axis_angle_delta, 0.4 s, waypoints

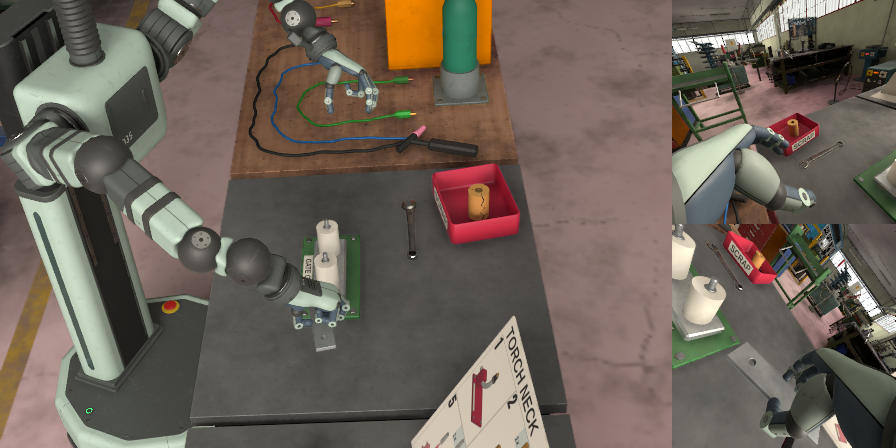R 670 -300 91, 0 1 -100, 82 57 1, 17, tips 14 18 91, 14 58 92, 5 38 52, -8 36 47. L 524 154 188, 22 -60 -77, -93 -36 1, 60, tips 13 -3 104, 20 -75 106, 5 -76 106, -9 -34 55. Base. Camera 1237 -1260 1247, -36 67 -65, 91 41 -8

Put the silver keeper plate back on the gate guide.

right position: -1.4 3.7 3.7; rotation: 0.04 0.02 -1.00 1.8; gripper: 0.2; thumb: 0.1 1.2 -0.5; index: 0.2 -1.3 -0.6; middle: 0.0 0.0 0.0; ring: 0.0 0.0 0.0
left position: 0.0 0.0 0.0; rotation: -0.97 -0.26 0.03 0.1; gripper: 6.0; thumb: 0.0 0.0 0.0; index: 0.0 0.0 0.0; middle: 0.0 0.0 0.0; ring: 0.0 0.0 0.0
base: 0.0 0.0 0.0
